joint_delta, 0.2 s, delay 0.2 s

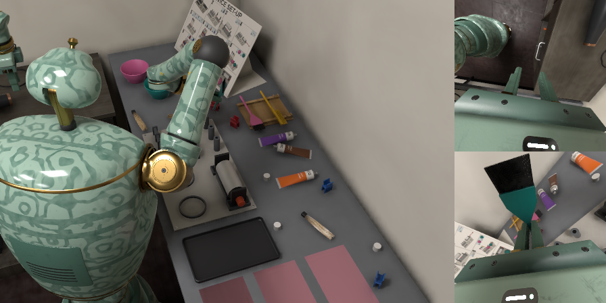R joints 142 14 -142 110 -132 110 -39, 529 -270 186, 36 -76 -53, -89 -11 -45, 7. L joints 140 70 -101 118 -117 136 118, 383 333 263, 0 0 -100, 87 48 0, 36. Torso joints 272. Base. Camera -681 -527 1160, 70 13 -70, 19 -98 0

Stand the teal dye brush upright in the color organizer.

R507404468524505486299494 L499500500500500499501500 B500500500
